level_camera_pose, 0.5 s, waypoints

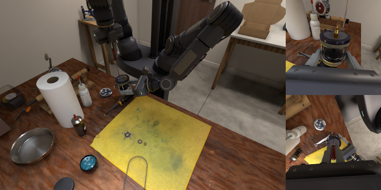R -131 358 639, 10 99 -3, 83 -7 55, 11. L -89 523 606, -90 34 25, 27 1 96, 69. Base. Camera 594, 0 69 73, 100 0 0
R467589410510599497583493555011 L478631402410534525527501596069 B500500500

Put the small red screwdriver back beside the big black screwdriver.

R467588410510599497596491526000 L478630402409534525527500596059
